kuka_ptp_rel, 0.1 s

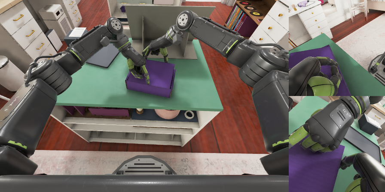R joints 84 22 -82 59 109 -66 -39, 589 -54 810, -10 2 -100, 31 95 -1, 95, tips 16 -8 123, 22 98 126, 7 106 125, -10 40 66, -21 39 60. L joints 76 14 -69 53 111 -96 -60, 490 40 799, -33 6 -94, 27 96 -3, 0, tips 33 -78 94, 29 -110 122, 5 -40 64, -10 -38 59, -21 -38 54. Torso joints 264. Base. Head 0 55. Camera 94 0 1226, 57 0 -82, 0 -100 0

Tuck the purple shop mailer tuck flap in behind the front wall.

R: PTP_REL {A1 -0.01, A2 -0.10, A3 0.05, A4 -0.27, A5 0.03, A6 -0.08, A7 -0.17}
R: GRIP(95.3)
L: PTP_REL {A1 0.31, A2 -1.23, A3 -0.20, A4 -2.57, A5 0.24, A6 -1.33, A7 -0.30}
